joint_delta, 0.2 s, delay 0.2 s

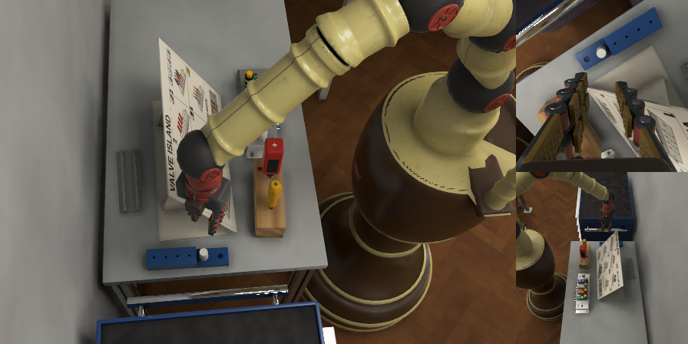R joints -17 19 29 84 0 48 -43, 609 182 225, 0 -1 -100, 87 -49 0, 32. Torso joints 313. Base. Camera 616 617 1280, -11 -45 -89, -99 10 7

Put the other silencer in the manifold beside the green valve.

R491580533468503415440500
